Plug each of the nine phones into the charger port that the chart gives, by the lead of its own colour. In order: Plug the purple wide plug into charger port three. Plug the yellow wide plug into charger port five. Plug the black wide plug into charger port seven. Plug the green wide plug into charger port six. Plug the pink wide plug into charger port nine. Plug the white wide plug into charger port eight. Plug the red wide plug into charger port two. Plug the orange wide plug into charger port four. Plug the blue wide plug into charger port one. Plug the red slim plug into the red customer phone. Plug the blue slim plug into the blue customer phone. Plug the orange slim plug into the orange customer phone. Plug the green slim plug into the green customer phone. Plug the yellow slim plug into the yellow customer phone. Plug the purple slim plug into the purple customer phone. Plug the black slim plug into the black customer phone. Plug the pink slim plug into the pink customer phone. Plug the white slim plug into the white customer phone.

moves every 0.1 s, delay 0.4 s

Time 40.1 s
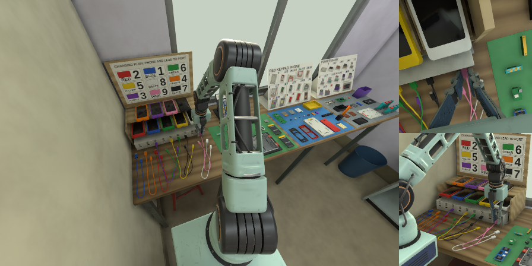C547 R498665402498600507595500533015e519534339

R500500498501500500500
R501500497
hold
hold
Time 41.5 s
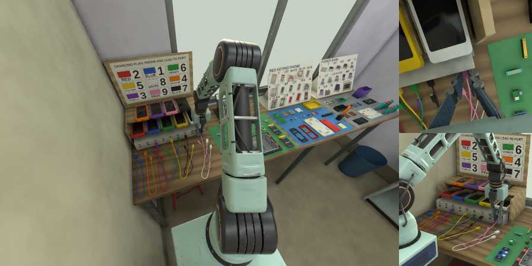C547 R498665403497600508594500533015e519534338

R501482499499500500500
R501473498
R501475499
R501484498500502500500
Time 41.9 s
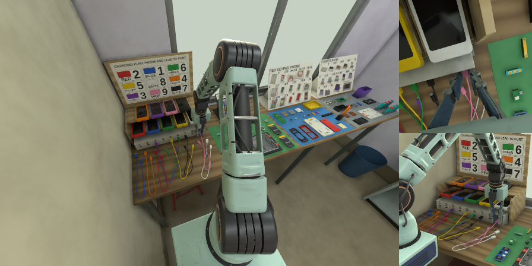C547 R498665403497600508594500533022e519534338

R504492497500504500500
R507500493499507500500
R511505490499512500500
R514508487500515500500
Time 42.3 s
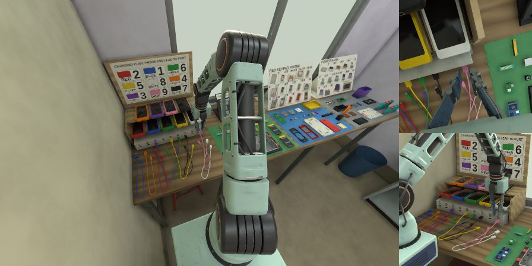C547 R498655402497600508595500532022e520529334

R517508484500517500500
R517508484499517500500
R513507488499513500500
R509505493500509500500
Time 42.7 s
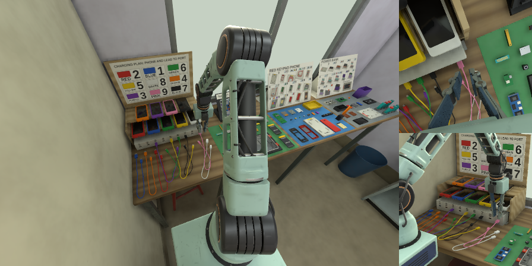C547 R502656399499600507598500519022e520527332

R504502496
hold
R500500500
hold
